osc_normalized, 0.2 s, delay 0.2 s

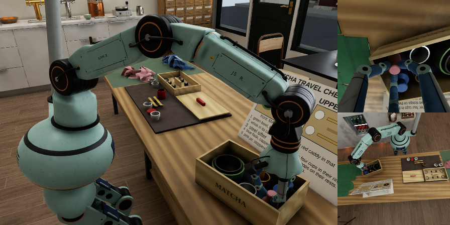R 361 -545 92, -1 0 -100, 50 87 0, 20, tips 0 -16 146, 17 9 146, -15 9 146. Base. Camera -55 -878 583, 34 82 -47, 92 -39 -2

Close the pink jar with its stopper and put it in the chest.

[-0.007, -0.001, -0.007, 0.000, 0.000, 0.000, 0.93, 0.000, 0.016, -0.011, -0.023, -0.008, -0.012, 0.019, -0.012, -0.012, 0.000, 0.000, 0.000]
